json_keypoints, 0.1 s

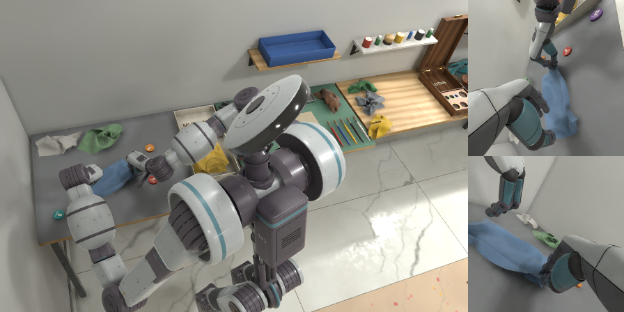R 639 134 36, 26 4 -96, 96 12 26, 0, tips 21 53 152, 30 65 156, 6 55 151. L 624 353 104, 28 30 -91, -50 86 13, 42, tips 21 -27 154, 30 -89 155, 6 -89 155. Base. Camera -381 511 1531, 45 -42 -78, -58 -81 10
{"right": {"points": [607.3, 129.4, 152.0, 629.1, 132.6, 33.6, 648.3, 135.0, 38.9], "thumb": [20.9, 53.0, 152.4], "index": [30.5, 64.7, 155.6], "middle": [5.7, 54.6, 151.5]}, "left": {"points": [590.7, 316.6, 213.1, 608.9, 379.4, 107.8, 639.7, 326.2, 99.7], "thumb": [21.2, -26.6, 153.5], "index": [30.0, -89.0, 154.5], "middle": [6.0, -89.0, 154.6]}, "base": [0.0, 0.0, 0.000]}

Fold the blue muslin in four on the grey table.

{"right": {"points": [607.5, 129.3, 152.1, 629.4, 132.5, 33.7, 648.6, 134.9, 39.0], "thumb": [25.1, 80.6, 139.8], "index": [28.6, 40.4, 145.1], "middle": [6.8, 50.6, 149.0]}, "left": {"points": [593.2, 317.3, 213.0, 601.6, 376.3, 104.3, 639.5, 327.4, 98.5], "thumb": [21.4, -26.5, 153.5], "index": [30.0, -89.5, 154.5], "middle": [6.1, -89.1, 154.6]}, "base": [-0.1, 0.1, 0.000]}
